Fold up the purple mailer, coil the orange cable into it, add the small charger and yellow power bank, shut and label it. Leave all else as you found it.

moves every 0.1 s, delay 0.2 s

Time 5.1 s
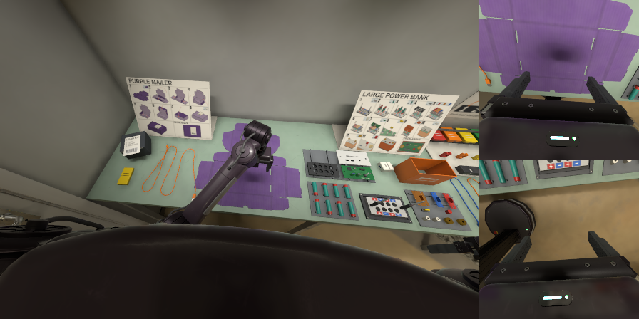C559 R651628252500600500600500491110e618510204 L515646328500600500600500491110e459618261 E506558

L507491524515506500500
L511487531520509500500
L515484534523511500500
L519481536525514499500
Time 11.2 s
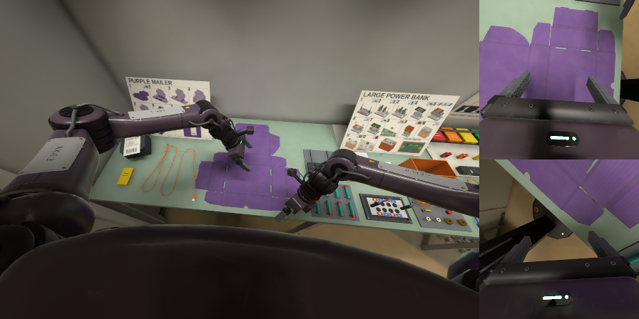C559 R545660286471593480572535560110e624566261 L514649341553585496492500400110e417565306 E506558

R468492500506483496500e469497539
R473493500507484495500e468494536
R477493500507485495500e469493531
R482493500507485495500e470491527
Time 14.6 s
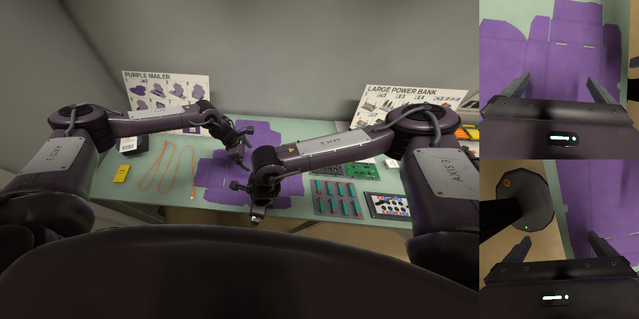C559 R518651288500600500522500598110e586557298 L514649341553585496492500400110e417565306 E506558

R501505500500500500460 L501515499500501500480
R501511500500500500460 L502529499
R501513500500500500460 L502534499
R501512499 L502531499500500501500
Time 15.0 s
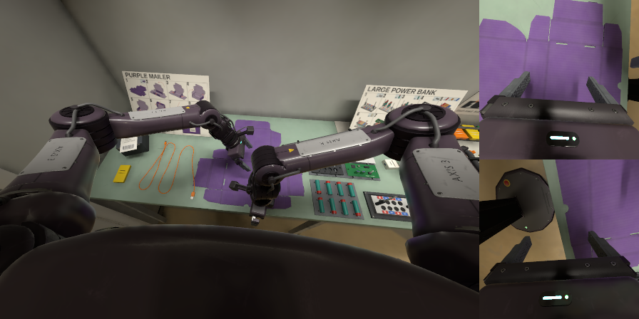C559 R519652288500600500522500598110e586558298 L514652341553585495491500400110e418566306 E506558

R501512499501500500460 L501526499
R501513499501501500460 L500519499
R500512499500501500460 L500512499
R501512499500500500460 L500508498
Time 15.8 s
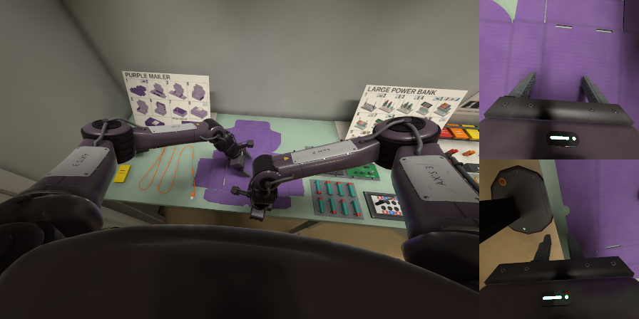C559 R519664288500600500523500597023e585564297 L515669341553585495491500400089e424575306 E506558

L498513495500500501500
R500502500
R500500501
hold
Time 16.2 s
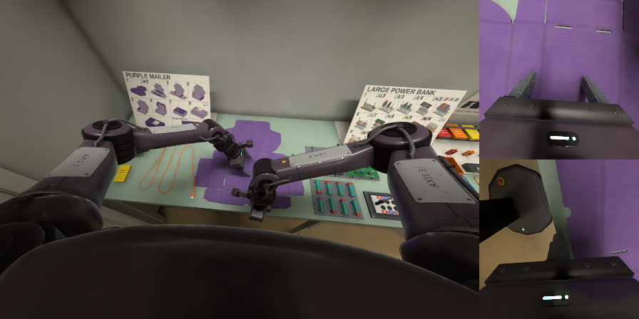C559 R519669289500600500523500597000e585567297 L515670342554584495491500400089e424575306 E506558

R501499500
hold
R501499500
R501499501
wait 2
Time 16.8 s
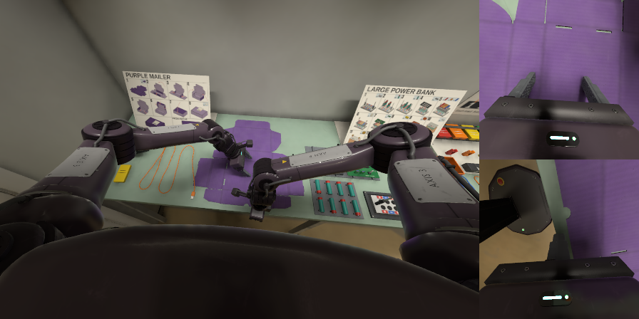C559 R519669289500600500523500597000e585567297 L515670342554584495491500400089e424575306 E506558

hold
R501504501
R501507501
R501507501e498500501
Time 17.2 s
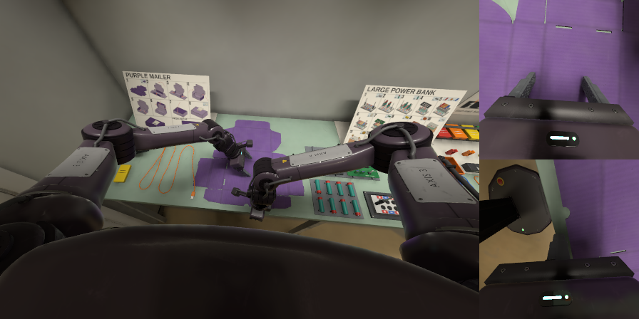C559 R520669289500600500523500597000e585567297 L515670342554584495491500400089e424575306 E506558

R501505501
R501502502
R500500503
R501500508
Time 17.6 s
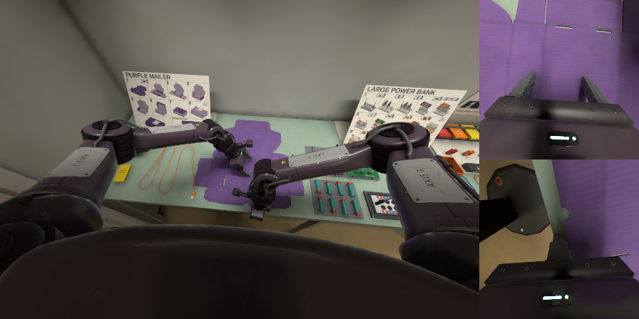C559 R520672290500600500523500597000e585567298 L515669342554584495491500400089e424575306 E506558

R501500511
R501501508
R501500508502501501500
R501499507503501506500
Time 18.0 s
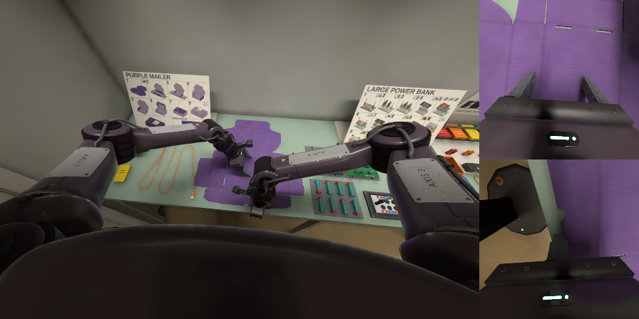C559 R520671292500600499522501598000e585567298 L515669343554584495491500400089e424575307 E506558

R501497507504501513500 L498513494
R501496506506501517500
R501495507506500517500
R502494507505493512500
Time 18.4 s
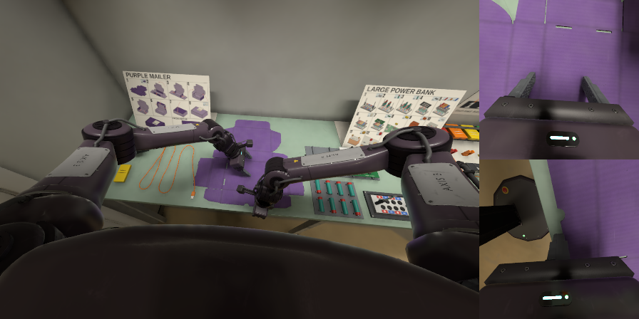C559 R520671292487599501522502598000e592567295 L515669343554584495491500400089e425575307 E506558

R503493506504487507500e514489492
R503492505502485503500
R502491504501487501500
R502490505502493500500
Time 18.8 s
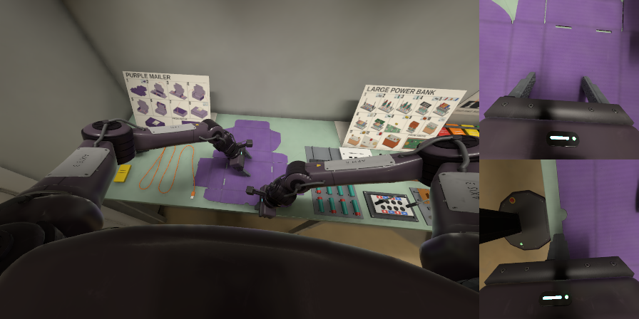C559 R520669293471596501508501600000e605565287 L515670343554584495491500400089e424575307 E506558

R502487506
R502485509501502499500
R502485512501504499500
R502485516501504500500
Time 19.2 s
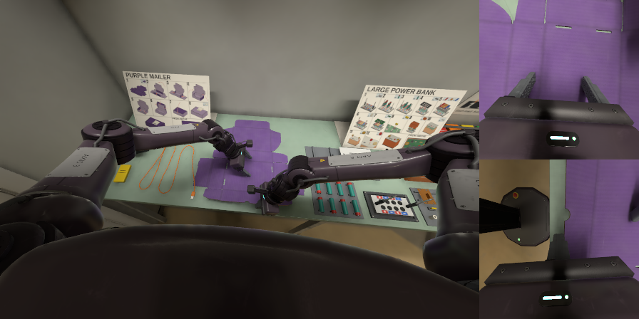C559 R521665293470596499499501600000e606561287 L515670342554584495491500400089e424575306 E506558

R502486520501505500500
R502489524502506500500
R503492529502505500500
R503498532e495494505
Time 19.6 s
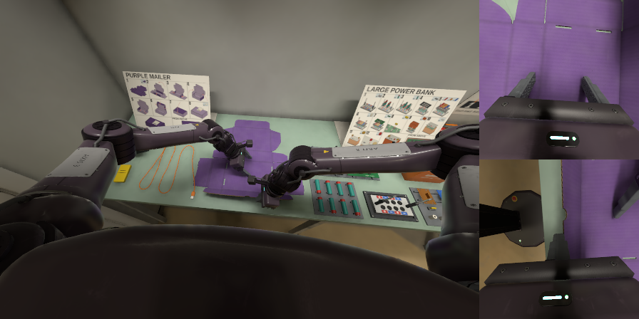C559 R521659299471596500505502600000e606558288 L515670343554584495491500400089e424575307 E506558

R504505532 L498513494
R503508527
R503511523
R502513518
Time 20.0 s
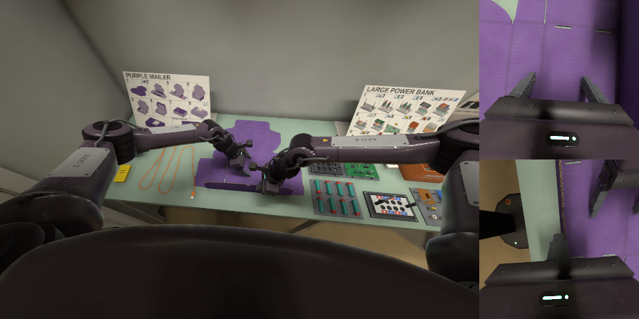C559 R522658311471596502508500600000e605556289 L515670342554584495491500400089e424575306 E506558

R502511512
R501501499
R499491487500501499500
R498489476500501495500
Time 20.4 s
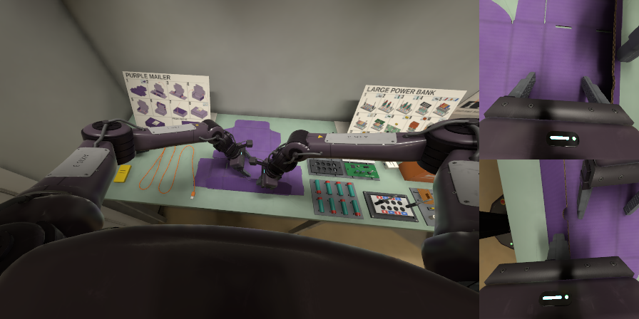C559 R522661317471596502508500600000e602557290 L515670342554584495491500400089e424575306 E506558

R498493470499500491500e487492510
R497499466499500489500e479496514
R500505466499500488500
R518510469499500489500
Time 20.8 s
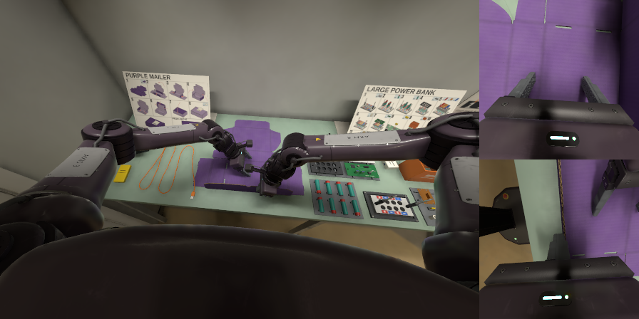C559 R522658307480598502509500600000e601555292 L515670342554584495491500400089e424575306 E506558

R538512475499500490500
R549510484499500493500
R552507491499499496500e531493478
R552506495500500497500e531490475
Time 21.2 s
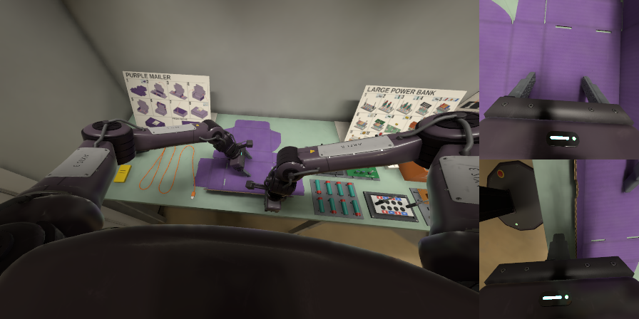C559 R532662294495600501509500600000e599556293 L515670342554584495491500400089e425575306 E506558

R548506495500500497500e531495472
R530503497e519501479
R510501498499500499500
R500500500
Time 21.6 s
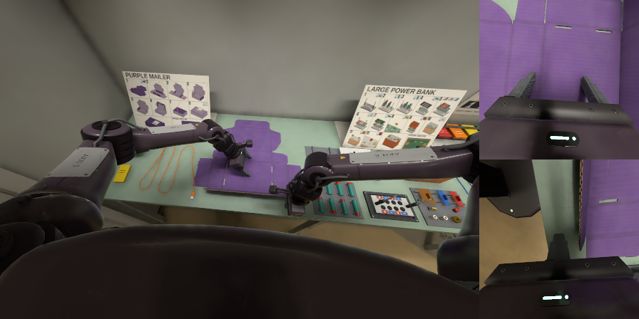C559 R553664292500600501509499600000e612553282 L515669342554584495491500400089e424575306 E506558

hold
hold
hold
hold
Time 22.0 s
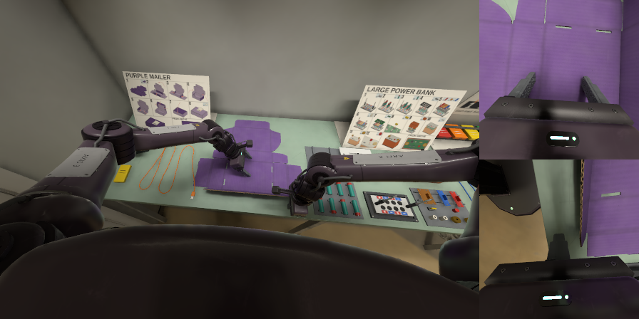C559 R554665292500600500509500600000e614554280 L515670342554584495491500400089e424575306 E506558

R499501501
hold
R500500500
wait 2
R501503510
R502505520
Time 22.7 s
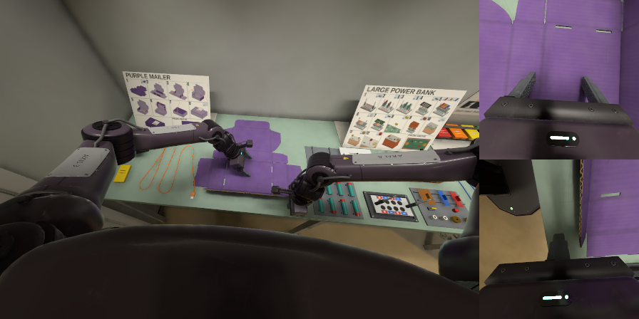C559 R554665292500600500509500600000e614554280 L515670342554584495491500400089e424575306 E506558

R502505523
R502503523
R502497524
R500492525
